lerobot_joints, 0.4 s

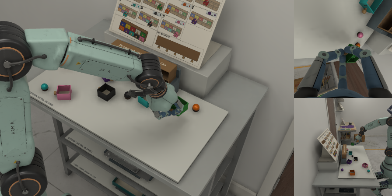R joints 31 -10 117 26 40 -40, 419 -175 912, 43 -6 -90, 90 -9 43, 4, tips 0 -4 144, 13 5 146, -11 5 146. Torso joints 60. Base. Camera -250 -589 1732, 57 43 -70, 63 -78 3
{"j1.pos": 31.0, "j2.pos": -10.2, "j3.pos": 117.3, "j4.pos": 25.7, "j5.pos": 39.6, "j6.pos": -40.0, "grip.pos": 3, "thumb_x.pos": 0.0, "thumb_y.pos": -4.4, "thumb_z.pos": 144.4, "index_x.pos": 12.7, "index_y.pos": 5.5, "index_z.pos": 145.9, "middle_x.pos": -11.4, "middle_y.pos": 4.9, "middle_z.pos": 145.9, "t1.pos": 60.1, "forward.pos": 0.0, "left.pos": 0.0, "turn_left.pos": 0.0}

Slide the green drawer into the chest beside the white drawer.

{"j1.pos": 15.9, "j2.pos": -12.2, "j3.pos": 116.5, "j4.pos": 17.8, "j5.pos": 38.4, "j6.pos": -28.9, "grip.pos": 0, "thumb_x.pos": 0.0, "thumb_y.pos": -0.1, "thumb_z.pos": 141.9, "index_x.pos": 2.1, "index_y.pos": 1.5, "index_z.pos": 140.5, "middle_x.pos": -0.7, "middle_y.pos": 1.1, "middle_z.pos": 140.1, "t1.pos": 60.1, "forward.pos": -0.2, "left.pos": 0.0, "turn_left.pos": 0.0}
